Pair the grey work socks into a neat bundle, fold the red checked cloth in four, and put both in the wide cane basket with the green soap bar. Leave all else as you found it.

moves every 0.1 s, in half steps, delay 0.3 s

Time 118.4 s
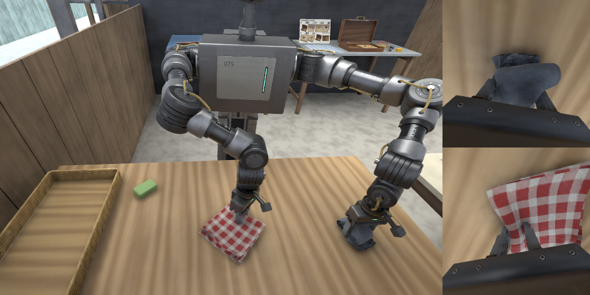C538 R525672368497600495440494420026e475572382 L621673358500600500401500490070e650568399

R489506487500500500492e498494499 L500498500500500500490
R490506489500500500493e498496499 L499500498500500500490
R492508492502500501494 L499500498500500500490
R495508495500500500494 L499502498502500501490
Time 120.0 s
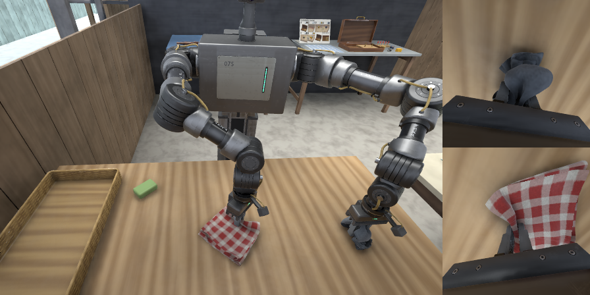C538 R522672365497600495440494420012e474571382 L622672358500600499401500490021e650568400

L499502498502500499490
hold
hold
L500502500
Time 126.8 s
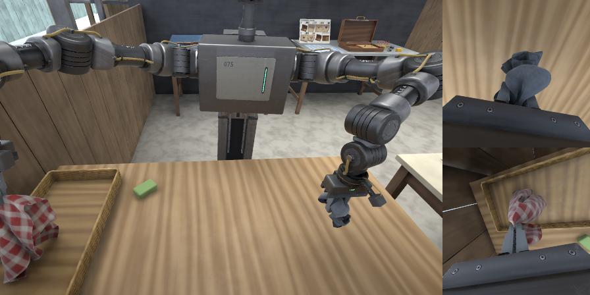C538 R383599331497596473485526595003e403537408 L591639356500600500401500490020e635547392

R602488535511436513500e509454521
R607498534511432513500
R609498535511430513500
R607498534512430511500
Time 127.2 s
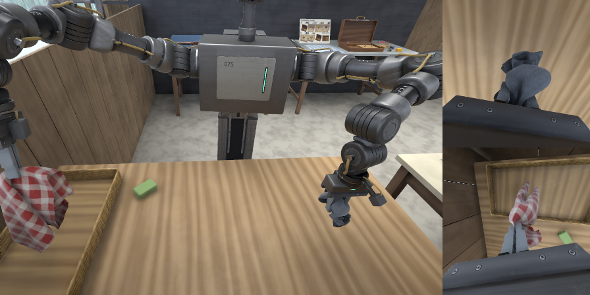C538 R398590337498597477456519588003e403526415 L591639357500600500401500490020e635547392

R605500534510430511500
R605500534510430509500e534468495
R607500534511430507500e545460495
R607498534511430507500e550462492
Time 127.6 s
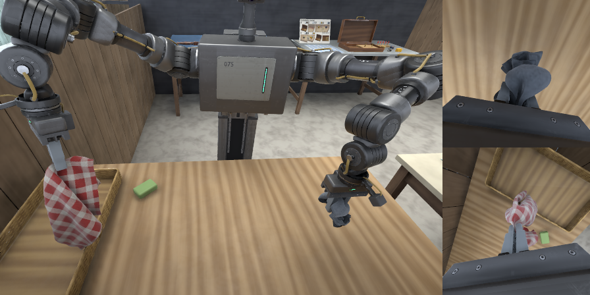C538 R419590344498599484419508558003e406521415 L591639356500600500401500490020e635547392

R607498534511430505500e549472488
R605498532509430504500
R603500533510432503500
R603502533510432503500
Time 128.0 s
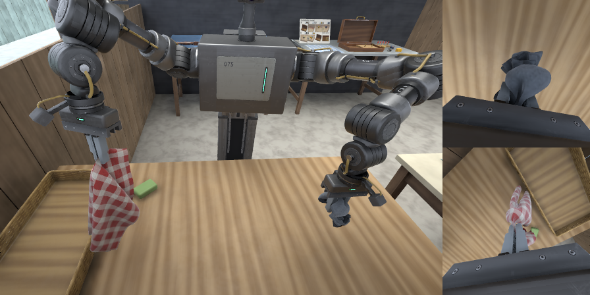C538 R440590351499599490401500514003e416514414 L591639356500600500401500490020e635548392

R602508535510434503500
R593524531508440502500
R578542527505450503500
R553562520501468504500
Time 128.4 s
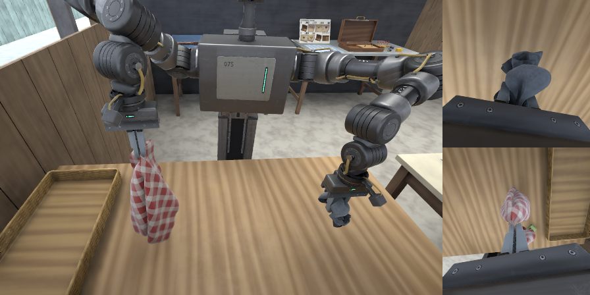C538 R460590357499600496406498467003e426510410 L591639356500600500401500490020e635547392

R531576514499484504500
R516582508497494503500
R513584507497498503500
R513582512497500505500
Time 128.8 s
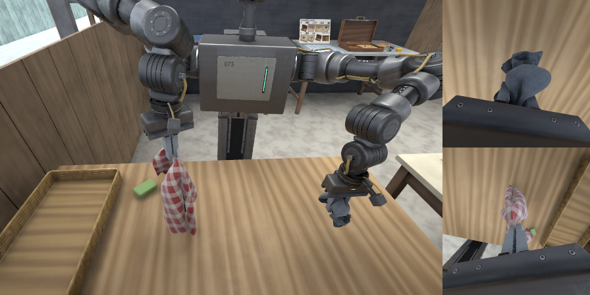C538 R475602363496600498420496440003e432514404 L591639356500600500401500490020e635547392

R517582515497500505500
R522580518495500503500
R526576519495500503500
R531574525497500503500
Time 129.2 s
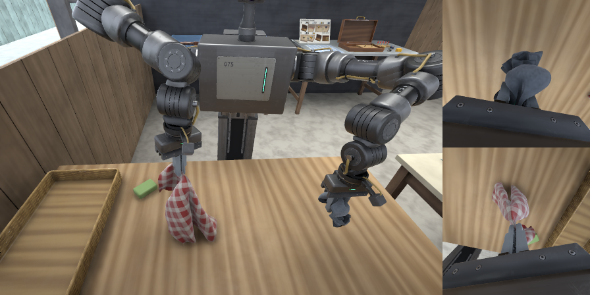C538 R477616364494600496421493439003e435523397 L591639356500600500401500490020e635547392

R536570528497500503500
R539568531497500503500e548536473
R543564532497500503500
R547562535497500503500
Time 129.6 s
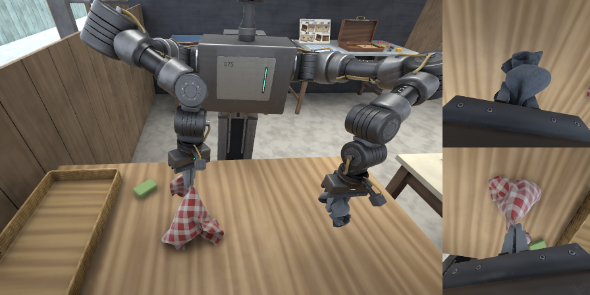C538 R483632368491599494421489439003e441532391 L591639356500600500401500490020e635547392

R550558538497500503500
R551554540497500503500
R553550541497500503500
R555548543497500503500
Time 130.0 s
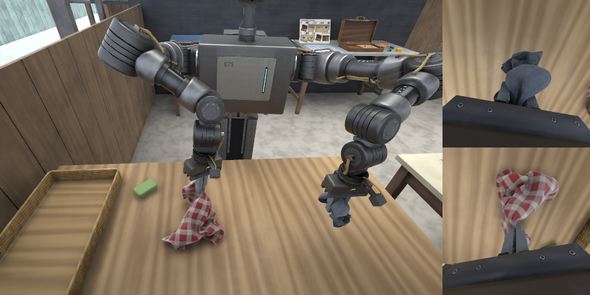C538 R493646376488599491421486440003e452540386 L591639356500600500401500490020e635548392

R555548543497500503500
R553546541497500503500
R552544538497500503500
R546542537497500503500
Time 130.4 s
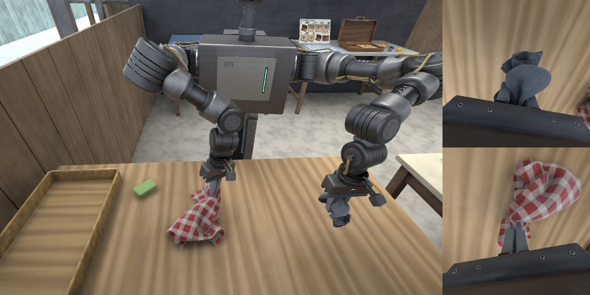C538 R502655383486599490422483440003e467548384 L591639356500600500401500490020e635548392

R541540533
R536538528e539554502
R529532522500500500523e525550500
R517520513
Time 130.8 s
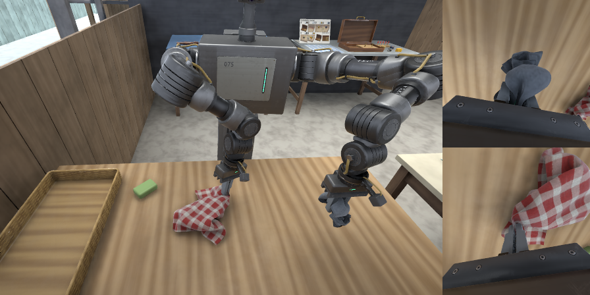C538 R512664391484598488422480441003e481557384 L591639356500600500401500490020e635548392

hold
hold
hold
hold
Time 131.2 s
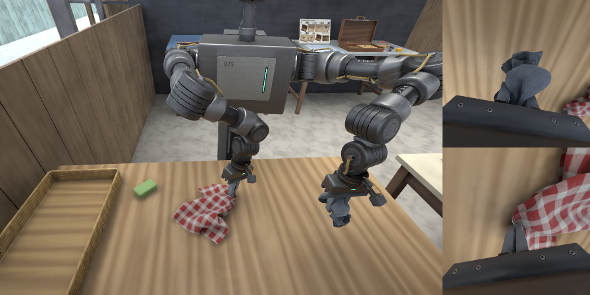C538 R517669395484598488422480441021e485564384 L591639356500600500401500490020e635547392

R501498502501500498500
R519496515512500485500
R536486528522500473500
R533450525520500472500
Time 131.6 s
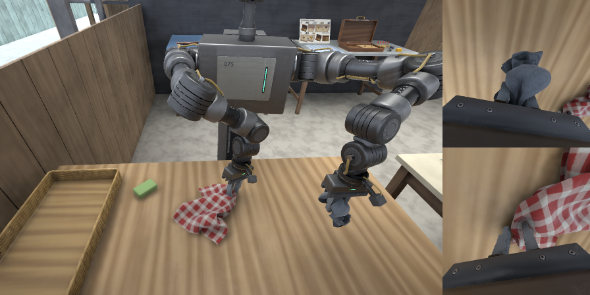C538 R517669395484598488422480441026e485563384 L591639356500600500401500490020e635547392

R516414517513500483505
R488394499
R462398488502500499512
R432412474
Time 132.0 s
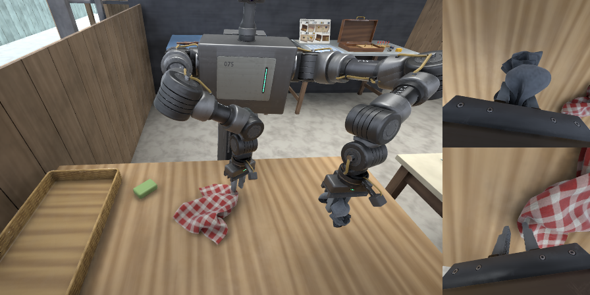C538 R522660399499600499420499439026e474559383 L591639356500600500401500490020e635547392

R414428467500500500508
R404438463e393442522
R406440463500500500504
R419446469
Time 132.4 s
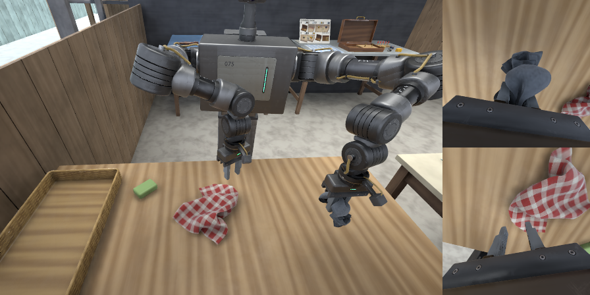C538 R511642395500600500420500439046e458544384 L591639356500600500401500490020e635547392

R434454475
R461472484
R484490492
hold
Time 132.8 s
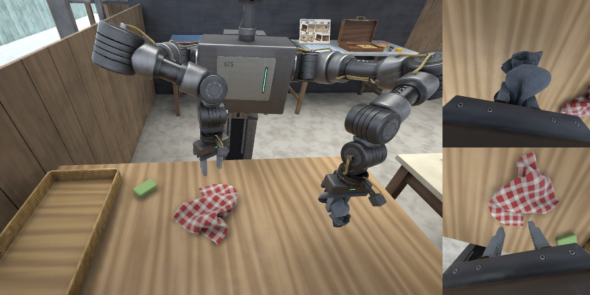C538 R494631388501600500420500439050e439536390 L591639357500600500401500490020e635547392

hold
hold
R496508509500468500500 L531510502
R492518516500436500497 L564524502
